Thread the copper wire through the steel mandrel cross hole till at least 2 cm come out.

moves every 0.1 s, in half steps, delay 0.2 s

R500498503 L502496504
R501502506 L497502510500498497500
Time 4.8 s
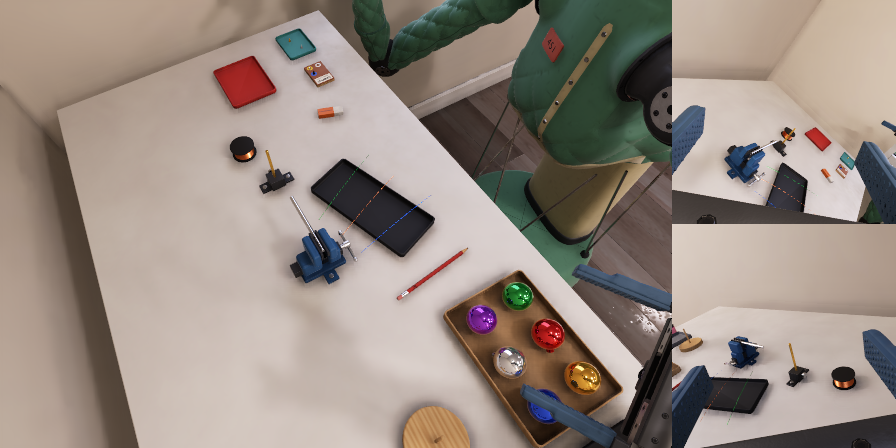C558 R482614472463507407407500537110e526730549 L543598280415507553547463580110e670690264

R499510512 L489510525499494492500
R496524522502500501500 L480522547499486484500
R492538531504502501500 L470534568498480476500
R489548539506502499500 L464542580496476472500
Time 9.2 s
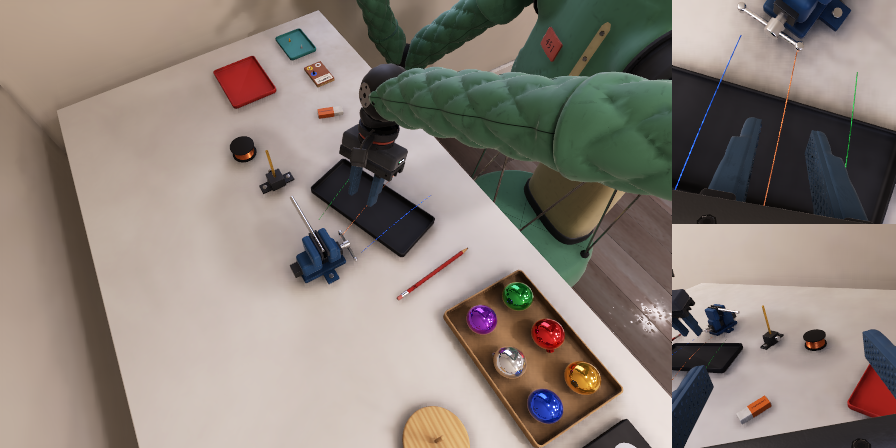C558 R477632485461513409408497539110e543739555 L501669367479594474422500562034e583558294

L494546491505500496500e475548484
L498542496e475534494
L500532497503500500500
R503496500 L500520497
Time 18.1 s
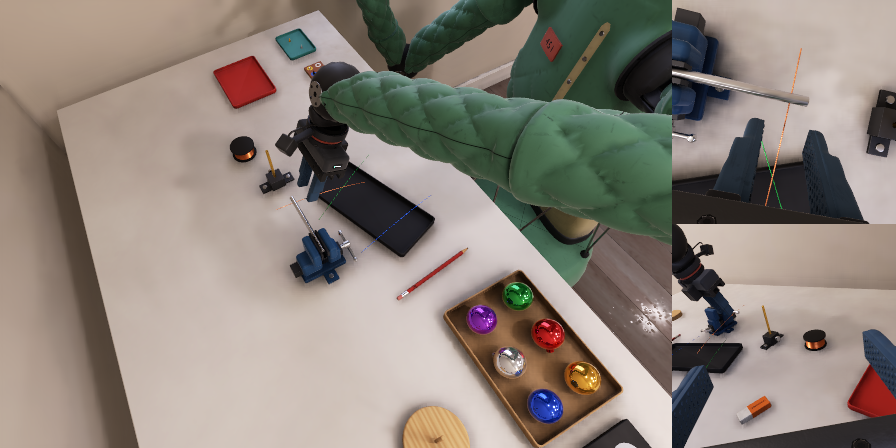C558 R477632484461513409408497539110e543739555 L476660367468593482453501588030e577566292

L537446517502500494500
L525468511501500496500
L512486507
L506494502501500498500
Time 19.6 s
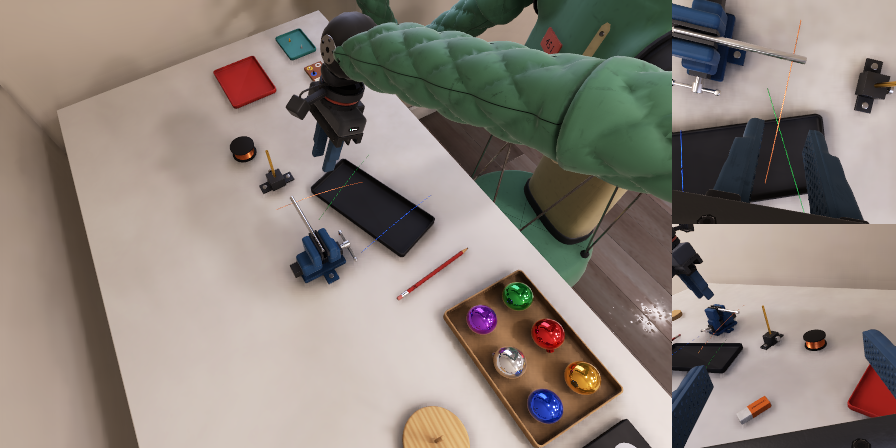C558 R477632484461513409408497539110e543739555 L484646372472595485453500588030e584560292

done
